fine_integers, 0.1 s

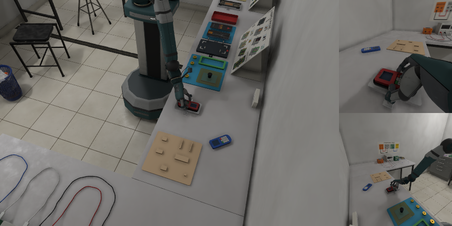R 593 477 803, 2 65 -76, 100 -3 1, 26, tips 16 18 107, 16 76 108, 6 43 67. Base. Camera 1449 624 1863, -58 -18 -80, -31 95 1
59301,47673,80319,-18402,-17996,-6822,2640,1604,1832,10665,1611,7599,10763,639,4346,6709,0,0,0

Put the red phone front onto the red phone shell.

59298,47669,80314,-18404,-17996,-6822,2956,1550,1580,10764,1612,7848,10809,636,4344,6754,-11,0,4
